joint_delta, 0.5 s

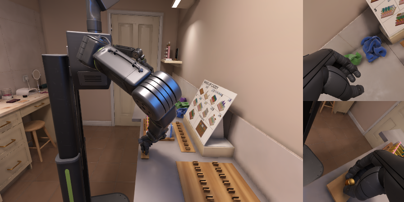R joints 66 56 -124 112 93 -22 -64, 277 -160 24, 0 0 -100, -21 98 0, 10, tips 13 27 105, 21 50 106, 5 50 106, -8 34 55, -18 33 50. L joints 54 104 -58 133 71 -52 40, 401 379 325, 0 0 -100, -100 0 0, 13, tips 13 -26 105, 20 -52 105, 5 -52 105, -9 -34 55, -18 -32 50. Torso joints 935. Base. Camera 146 -783 497, 23 93 -30, 97 -22 4

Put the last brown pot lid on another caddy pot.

R524516500532480483531490t502518494i499493496m499491496r500500497l500500497 L500501500500500500500501t500500500i500500500m499499500r500500500l500500500 B500500500
